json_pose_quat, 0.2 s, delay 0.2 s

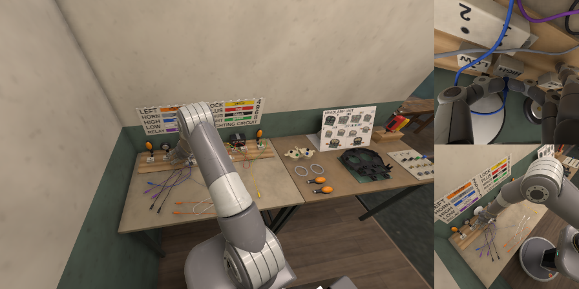R 792 34 50, 59 4 -81, -12 99 -4, 4, tips 0 -15 159, 30 94 176, 0 12 162, -30 94 177. Base. Camera 13 123 890, 64 -29 -71, -41 -91 0
{"arm": {"position": [0.792, 0.034, 0.050], "rotation": [0.312, -0.062, 0.948, 0.001], "gripper": 0.004, "thumb": [0.000, -0.015, 0.159], "index": [0.030, 0.094, 0.176], "middle": [0.000, 0.012, 0.162], "ring": [-0.030, 0.094, 0.177]}, "base": [0.000, 0.000, 0.000]}

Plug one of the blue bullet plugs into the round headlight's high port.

{"arm": {"position": [0.790, 0.034, 0.050], "rotation": [0.308, -0.061, 0.949, 0.000], "gripper": 0.000, "thumb": [0.000, 0.002, 0.148], "middle": [0.000, -0.015, 0.143], "ring": [-0.030, 0.094, 0.176]}}
